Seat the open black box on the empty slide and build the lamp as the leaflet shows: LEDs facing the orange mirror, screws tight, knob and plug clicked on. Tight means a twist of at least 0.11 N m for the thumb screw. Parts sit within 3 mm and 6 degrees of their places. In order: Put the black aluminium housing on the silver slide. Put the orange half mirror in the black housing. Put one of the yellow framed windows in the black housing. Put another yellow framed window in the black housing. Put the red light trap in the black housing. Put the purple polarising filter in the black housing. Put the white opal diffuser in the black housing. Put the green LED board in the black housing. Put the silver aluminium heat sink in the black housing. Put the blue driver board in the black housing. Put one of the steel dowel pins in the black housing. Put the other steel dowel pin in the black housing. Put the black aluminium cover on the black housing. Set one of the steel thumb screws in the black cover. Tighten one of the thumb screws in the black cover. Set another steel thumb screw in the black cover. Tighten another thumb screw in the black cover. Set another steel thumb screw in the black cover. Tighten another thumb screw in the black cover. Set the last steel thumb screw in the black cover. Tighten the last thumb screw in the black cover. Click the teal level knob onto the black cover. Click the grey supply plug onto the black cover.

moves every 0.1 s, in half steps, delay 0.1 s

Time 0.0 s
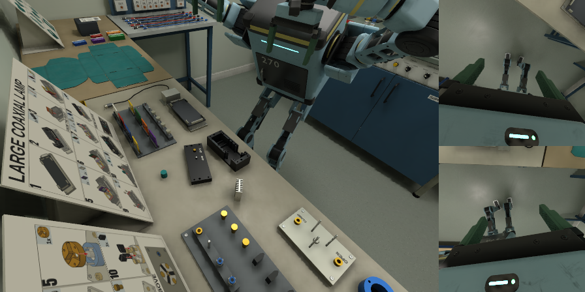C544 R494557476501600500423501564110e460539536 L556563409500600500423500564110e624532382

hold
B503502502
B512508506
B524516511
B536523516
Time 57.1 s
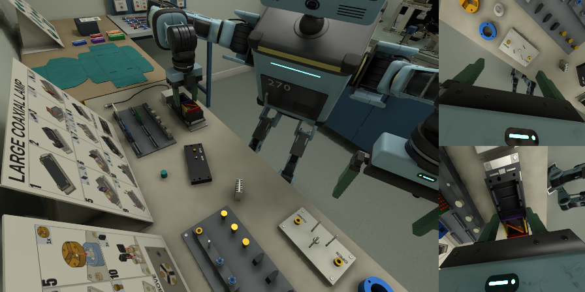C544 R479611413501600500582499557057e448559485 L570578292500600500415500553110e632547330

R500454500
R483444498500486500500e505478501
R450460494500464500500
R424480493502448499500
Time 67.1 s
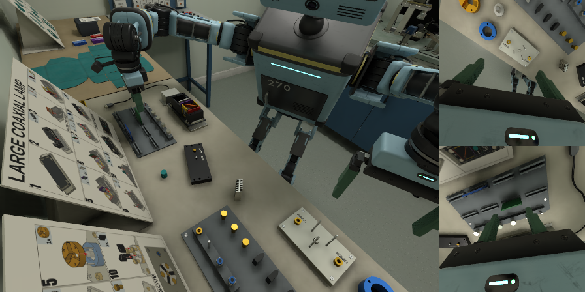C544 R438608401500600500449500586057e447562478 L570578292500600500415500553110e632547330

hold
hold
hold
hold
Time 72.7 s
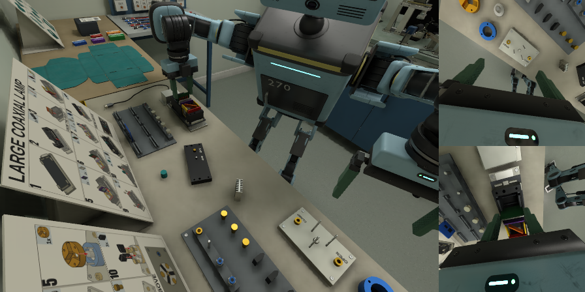C544 R475607418505600496581499558049e449562494 L570578292500600500415500553110e632547330

R500520500
R500512500
hold
hold
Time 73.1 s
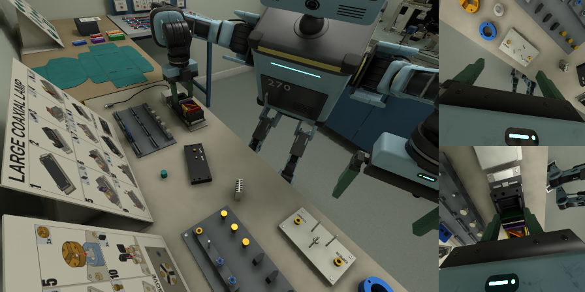C544 R475610418505600496581499558049e449563494 L570578292500600500415500553110e632547330

R500502500500500500510
R500502500500500500508
R500502500
hold
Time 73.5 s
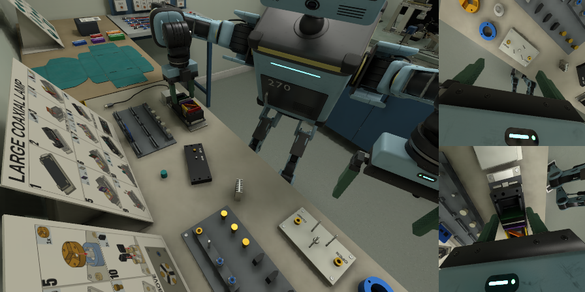C544 R475611418505600496581499558059e449563494 L570578292500600500415500553110e632547330

R500484500
R500454500
R512442477500494500495
R533456433501482502500e496450417
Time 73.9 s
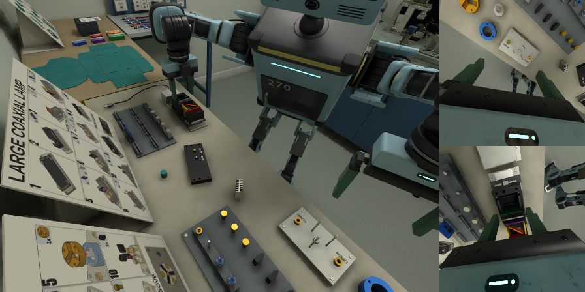C544 R476604418505600495581499558054e449562494 L570578292500600500415500553110e632547330

R549476400504474502500
R555486390503472501500
R556494392501472502500
R554496393499472503500e527472378
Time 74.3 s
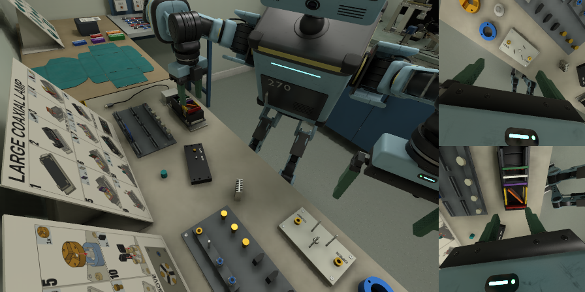C544 R486599397504600498569498572054e449552471 L570578292500600500415500553110e632547330

R554500393499472503500e536478382
R555500390500472500500e545486385
R555500390500472500500
R553500391499472503500
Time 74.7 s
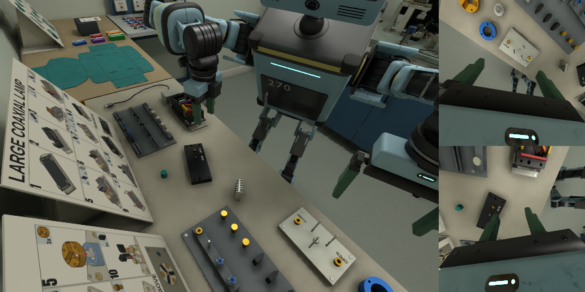C544 R498599374503600500552498585054e457548445 L570578292500600500415500553110e632547330

R553502391499472503500
R554502389499472503500
R553508391499472503500
R551518395498472501500
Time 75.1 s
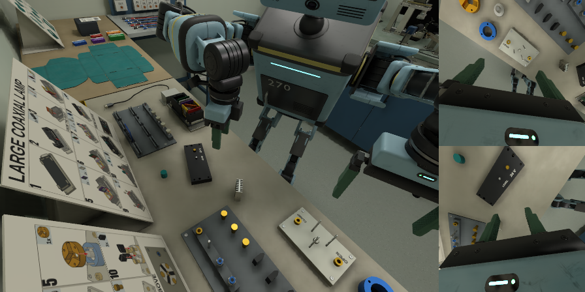C544 R510600351501600501533498594054e472549422 L570578292500600500415500553110e632547330

R548532399498472501500
R544548403498472504500
R533550428498480504500
R512540465498490501500
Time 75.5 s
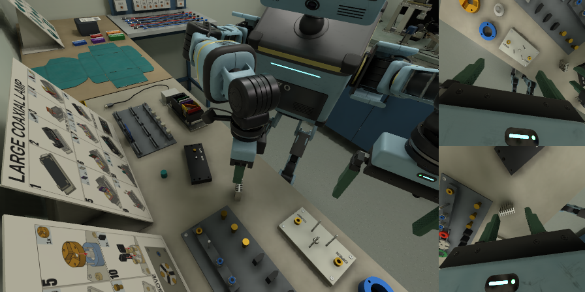C544 R521607330500600501514499599054e492555404 L570578292500600500415500553110e632547330

R499524491
R496510500
hold
hold
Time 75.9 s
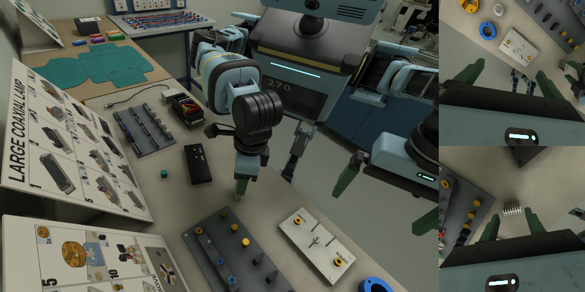C544 R522612328500600501511499599054e497559401 L569578292500600500415500553110e632547330

hold
hold
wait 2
R498518501
R498534501498500501500
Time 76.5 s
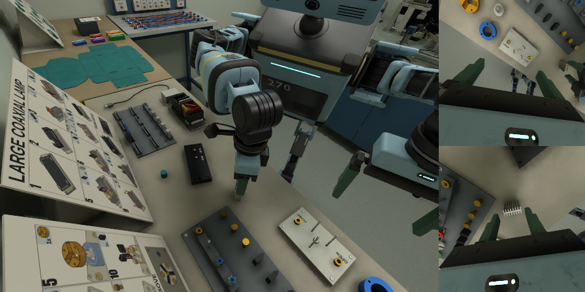C544 R522612328500600500511500599054e497559401 L570578292500600500415500553110e632547330

R498532501
R498516501e496500500
hold
hold
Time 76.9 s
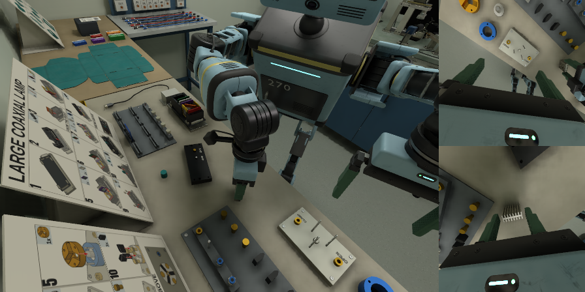C544 R521617328500600500511500599054e495561401 L570578292500600500415500553110e632547330

hold
hold
R500500500500500500460
R500500500500500500460
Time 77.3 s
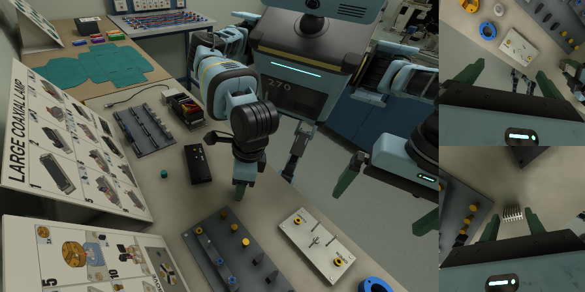C544 R521617328500600500511501599053e495561401 L570578292500600500415500553110e632547330

R500500500500500500460
R500500500500500500490
R500496500500500500490
R500472500500500500490
R501444502
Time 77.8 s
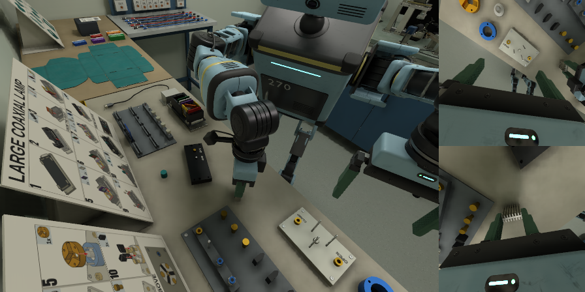C544 R521617328500600499511501599039e495561401 L570578292500600500415500553110e632547330

R499414505500502500500
R492400518500506500500
R474412552500514500500
R457440582500522500500
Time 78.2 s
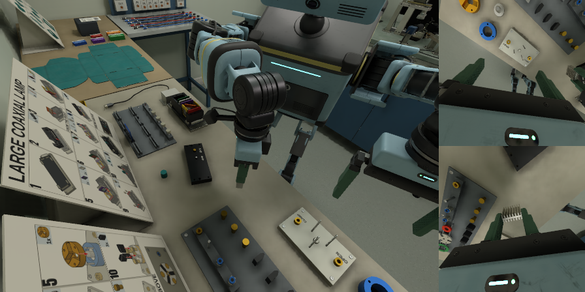C544 R520601330500600499513501599039e496552403 L570578292500600500415500553110e632547330

R446464602502526499500e403464581
R445478610502528499500
R445490612502530499500
R442498612502530499500
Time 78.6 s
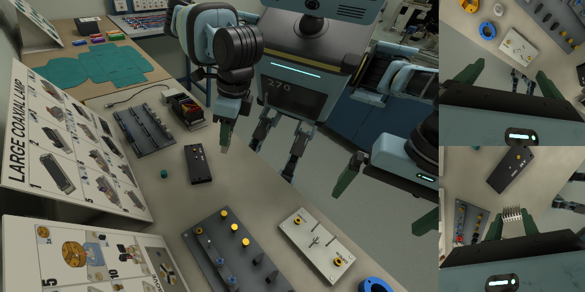C544 R511591347499600499528501596039e476544419 L569578292500600500415500553110e632547330

R443502613502530499500
R443502613502528499500e435500608
R443502613502528499500e445502612
R443502613502530499500e453510615
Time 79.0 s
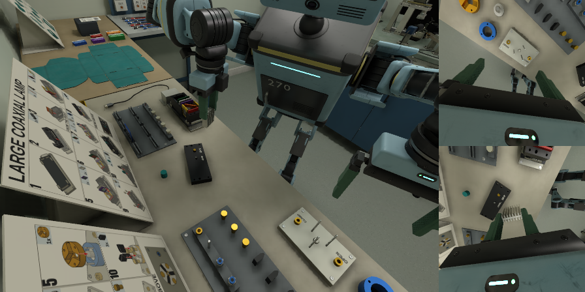C544 R498590374499600499550501586039e460544441 L570578292500600500415500553110e632547330

R443502613502530499500e459518618
R443504613502528499500e467524620
R443506613500528500500e477532621
R444512611502530499500e485538624
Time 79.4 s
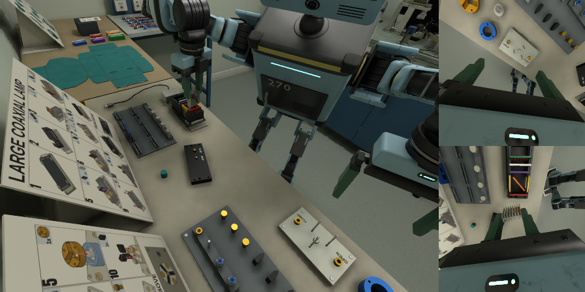C544 R485590398500600499568501574039e451547467 L570578292500600500415500553110e632547330

R447522602502528499500
R456530588503522501500
R474534552503512501500
R490528519
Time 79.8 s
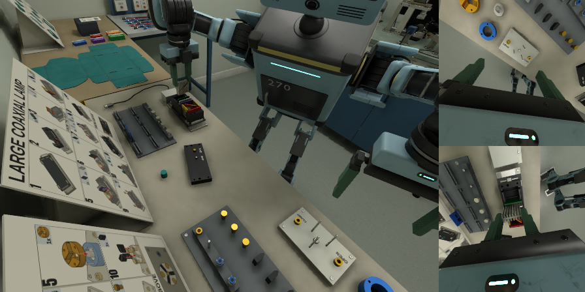C544 R474595419500600499581501559039e449556491 L570578292500600500415500553110e632547330

R498518501
hold
R500500500
hold
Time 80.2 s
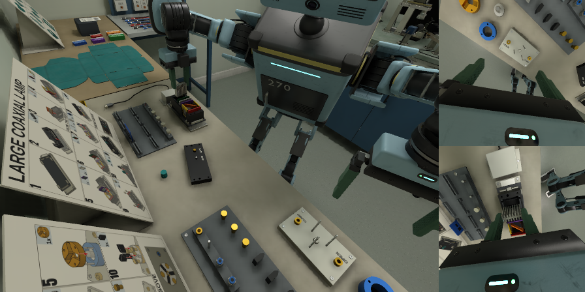C544 R473599422500600500582500558039e449559494 L570578292500600500415500553110e632547330

hold
hold
R500510500500502500500
R501522502
R501524502
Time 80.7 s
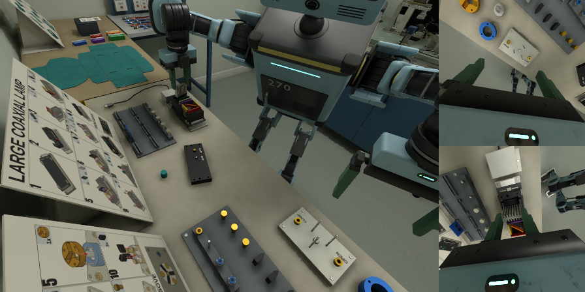C544 R473599422500600500582500557039e449559494 L570578292500600500415500553110e632547330

R500522500
R500524500
R500526500
R500518500
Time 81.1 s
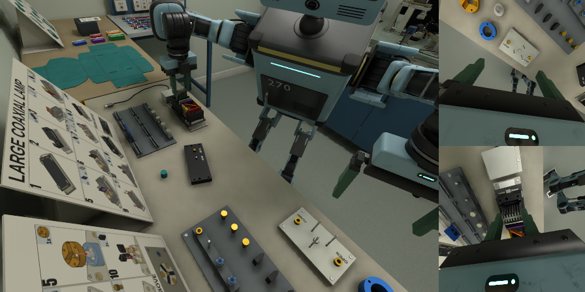C544 R473605422500600500582500557039e449561495 L570578292500600500415500553110e632547330

hold
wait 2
R500500500501500502500
R500502500
R500502500501498502500
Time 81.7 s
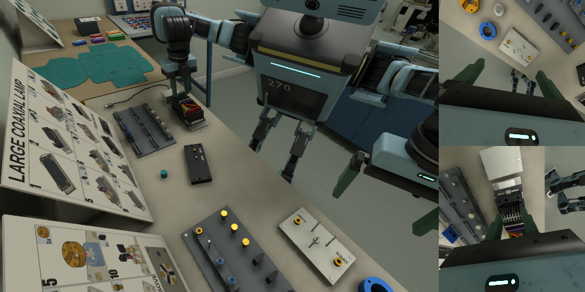C544 R473607422499600500582500557039e449562495 L570578292500600500415500553110e632547330

hold
hold
R500506500
R500514500
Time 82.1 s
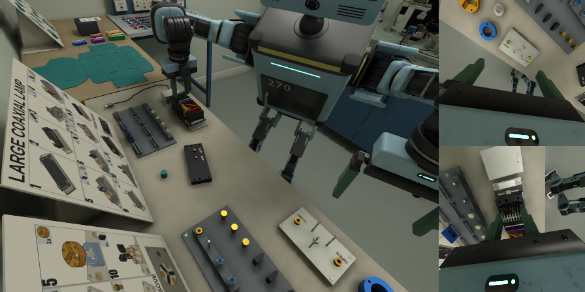C544 R473607422498600501582501558039e449562494 L570578292500600500415500553110e632547330

R500516500
R500514500
hold
hold
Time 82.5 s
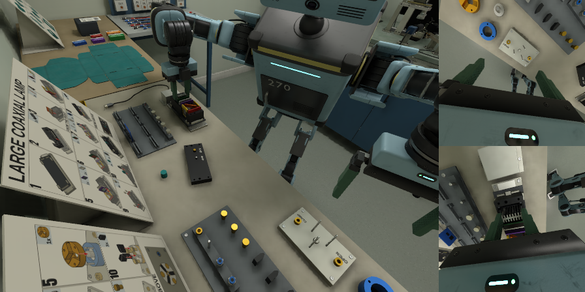C544 R473610422498600501582501558039e449563494 L570578292500600500415500553110e632547330

hold
R500502500500500500515
hold
hold
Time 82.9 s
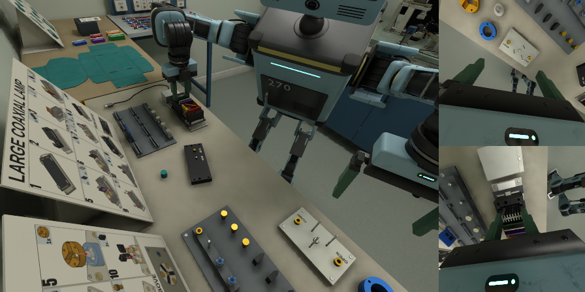C544 R473610422498600501582501558039e449563495 L570578292500600500415500553110e632547330

hold
R500482500
R500452500
R489444488500488500503e500476493
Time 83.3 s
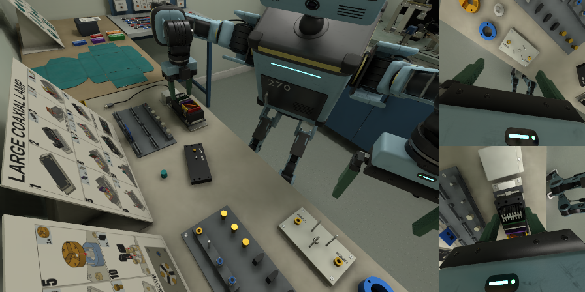C544 R473608422498600501582501558054e449563494 L570578292500600500415500553110e632547330

R469464467500464500500e499476478
R455482450500448500500
R449488444502442499500
R449490444500442500500
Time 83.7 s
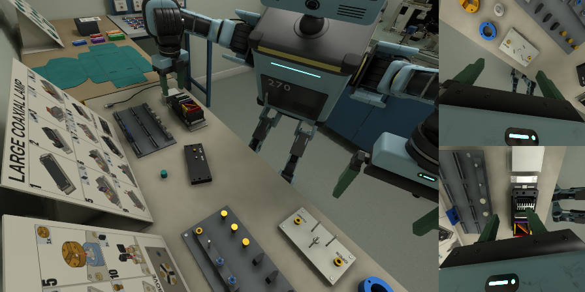C544 R466601414499600500563501578057e449558490 L570578292500600500415500553110e632547330

R449492444500442500500
R449496444500442500500
R449498444500442500500
R450502445500442500500e502492451
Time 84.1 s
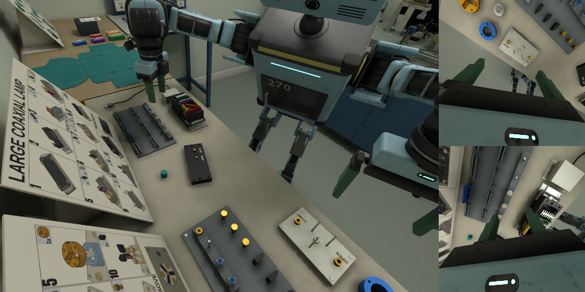C544 R456599403499600500529500596057e448557479 L570578292500600500415500553110e632547330

R451508447500442500500e503494452
R453514446500444500500e504496451
R453522446500444500500e504506447
R454528448501442502500e505512449
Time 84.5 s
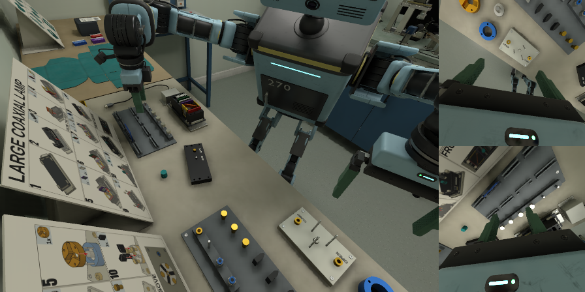C544 R445601390500600500482500598057e449556468 L570578292500600500415500553110e632547330

R455534450498442501500e505516449
R463528459498452501500e507510459
R476520474500468500500
R488510486501484502500
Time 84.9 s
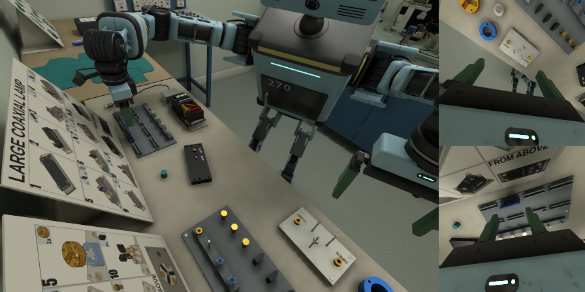C544 R436608381500600500447500585057e450559458 L570579292500600500415500553110e632547330

hold
R500500500498500501500
hold
hold
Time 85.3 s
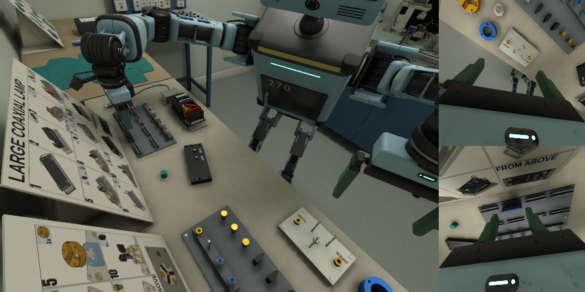C544 R435608380500600500443500582057e450559455 L570578292500600500415500553110e632547330

hold
R500514500
R500528500
R498532501502498499500
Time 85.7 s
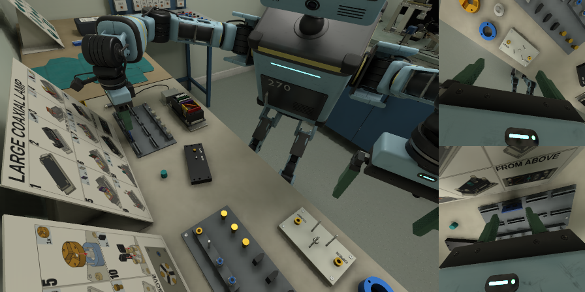C544 R435610379499600500443500582057e450560456 L570578292500600500415500553110e632547330

R499526498
R499518498500500500500
R500512500500500500460
R501506502500500500460
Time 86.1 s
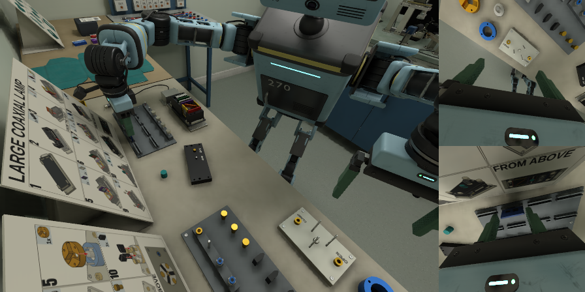C544 R435615379500600500443500582057e450562455 L570578292500600500415500553110e632547330

R500502500500500500460
R500502500500500500490
R500498500500500500490
R500474500500500500490
R501444502500502500500
